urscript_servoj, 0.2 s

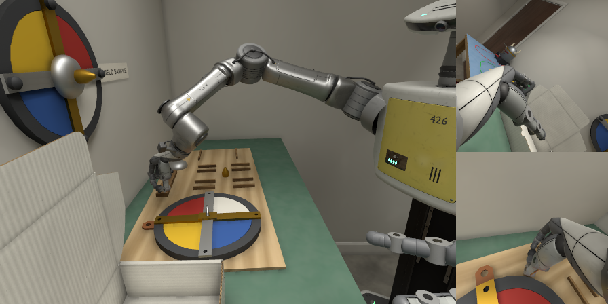R joints 105 53 -117 77 -104 63 -62, 764 -304 80, 22 8 -97, 47 -88 4, 7, tips 17 34 122, 19 67 123, 7 48 71, -11 45 64. L joints 5 29 26 144 -152 59 -81, 538 297 249, 81 -59 2, -58 -81 -9, 104, tips 9 10 133, 25 -112 135, 6 -113 135, -11 -113 131. Torso joints 651. Base. Camera 747 447 452, -26 -90 -34, -96 29 -4
servoj([1.8405, 0.9183, -2.0479, 1.3418, -1.8103, 1.1049, -1.0832]) # right
rq_move(237) # right
set_thumb([0.017, 0.034, 0.122]) # right
set_index([0.019, 0.067, 0.123]) # right
set_middle([0.007, 0.048, 0.071]) # right
set_ring([-0.011, 0.045, 0.064]) # right
servoj([0.0845, 0.5017, 0.4541, 2.5181, -2.6472, 1.0310, -1.4104]) # left
rq_move(0) # left
set_thumb([0.009, 0.010, 0.133]) # left
set_index([0.025, -0.112, 0.135]) # left
set_middle([0.006, -0.113, 0.135]) # left
set_ring([-0.011, -0.113, 0.131]) # left
set_torso([0.651])
set_base([0.000, 0.000, 0.0000])

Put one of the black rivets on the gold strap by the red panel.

servoj([1.8521, 0.8172, -2.0348, 1.3050, -1.7816, 1.1462, -1.0386]) # right
rq_move(255) # right
set_thumb([0.017, 0.037, 0.121]) # right
set_index([0.019, 0.064, 0.122]) # right
set_ring([-0.011, 0.044, 0.065]) # right
servoj([0.0842, 0.5024, 0.4547, 2.5184, -2.6459, 1.0308, -1.4103]) # left
set_base([0.000, 0.000, 0.0004])
